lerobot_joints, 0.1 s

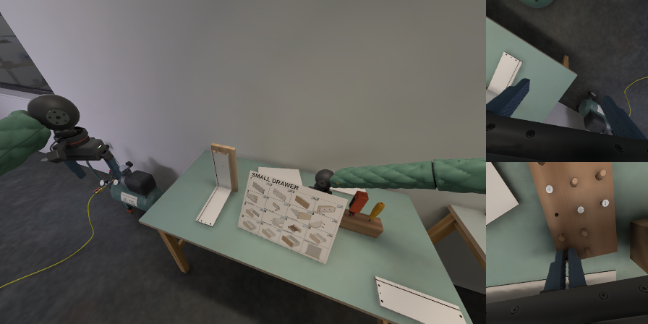R joints 87 54 -123 100 -99 55 70, 715 -384 43, 0 -1 -100, -36 -93 1, 6. L joints 30 72 -14 127 87 -112 42, 562 468 423, 0 0 -100, 0 100 0, 110. Torso joints 831. Base. Camera 148 1 802, 78 0 -62, 0 -100 0
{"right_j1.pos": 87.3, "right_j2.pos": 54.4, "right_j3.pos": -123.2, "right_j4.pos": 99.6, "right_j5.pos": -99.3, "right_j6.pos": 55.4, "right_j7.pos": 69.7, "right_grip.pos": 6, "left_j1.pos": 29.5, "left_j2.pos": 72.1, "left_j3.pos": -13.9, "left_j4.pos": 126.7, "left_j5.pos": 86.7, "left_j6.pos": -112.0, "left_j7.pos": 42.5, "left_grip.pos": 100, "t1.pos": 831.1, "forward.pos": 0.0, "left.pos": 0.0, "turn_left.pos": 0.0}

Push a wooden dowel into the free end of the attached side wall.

{"right_j1.pos": 88.4, "right_j2.pos": 55.2, "right_j3.pos": -122.7, "right_j4.pos": 100.7, "right_j5.pos": -98.9, "right_j6.pos": 56.8, "right_j7.pos": 69.6, "right_grip.pos": 0, "left_j1.pos": 29.5, "left_j2.pos": 72.1, "left_j3.pos": -13.9, "left_j4.pos": 126.8, "left_j5.pos": 86.8, "left_j6.pos": -112.0, "left_j7.pos": 42.5, "left_grip.pos": 100, "t1.pos": 831.1, "forward.pos": 0.0, "left.pos": 0.0, "turn_left.pos": 0.0}
